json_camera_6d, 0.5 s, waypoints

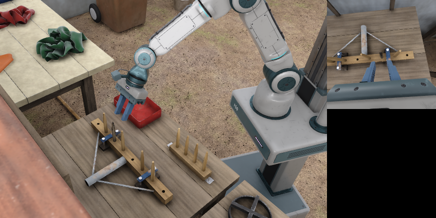R -147 18 1135, -40 84 36, -65 -54 53, 31. Camera 963, 4 -72 -69
{"arm": {"position": [-0.147, 0.018, 1.135], "rotation": [-0.644, 0.021, -0.764, -0.651, -0.540, 0.534], "gripper": 0.031}}

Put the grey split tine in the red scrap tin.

{"arm": {"position": [-0.179, 0.086, 1.164], "rotation": [-0.645, 0.022, -0.764, -0.651, -0.539, 0.534], "gripper": 0.031}}
